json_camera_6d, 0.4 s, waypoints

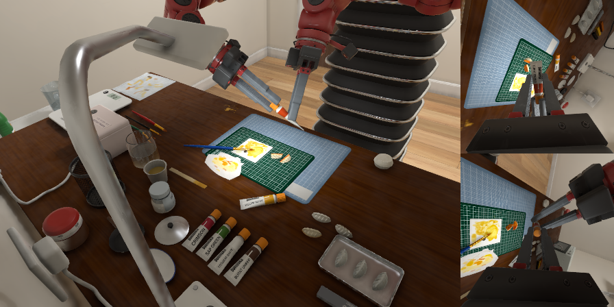R 91 -111 628, 78 62 4, 41 -46 -79, 15. L 135 -85 628, -23 96 17, -8 15 -99, 21. Camera 448, -8 -77 -63
{"right": {"position": [0.091, -0.111, 0.628], "rotation": [0.472, -0.631, 0.615, 0.411, -0.460, -0.787], "gripper": 0.015}, "left": {"position": [0.135, -0.085, 0.628], "rotation": [0.970, 0.240, -0.043, -0.081, 0.152, -0.985], "gripper": 0.021}}

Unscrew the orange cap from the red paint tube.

{"right": {"position": [0.091, -0.110, 0.627], "rotation": [0.042, -0.104, 0.994, 0.626, -0.773, -0.107], "gripper": 0.000}, "left": {"position": [0.135, -0.084, 0.627], "rotation": [0.967, 0.246, -0.072, -0.125, 0.208, -0.970], "gripper": 0.016}}
